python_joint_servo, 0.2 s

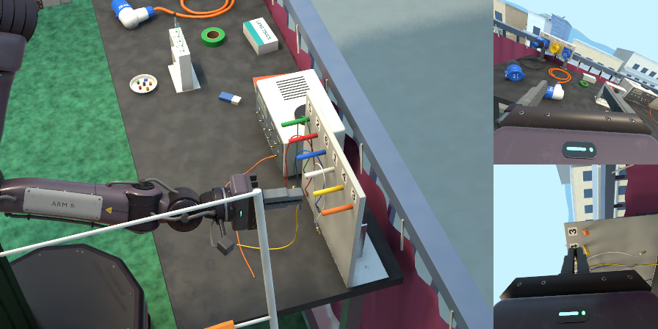R joints -35 15 33 100 1 10 119, 411 -577 1100, 91 -42 -5, -5 2 -100, 5. L joints -43 40 -1 88 15 42 -124, 377 397 997, 96 -26 -7, -23 -93 29, 110. Torso joints 945. Base. Camera -139 -1261 2186, 36 55 -75, 83 -56 -2
right.servo_j([-0.605, 0.264, 0.575, 1.752, 0.019, 0.174, 2.084])
right.gripper.move(0.005)
left.servo_j([-0.752, 0.700, -0.015, 1.530, 0.269, 0.725, -2.160])
left.gripper.move(0.110)
torso.move(0.945)
base.move(0.000, 0.000, 0.000)

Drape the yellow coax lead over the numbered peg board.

right.gripper.move(0.000)
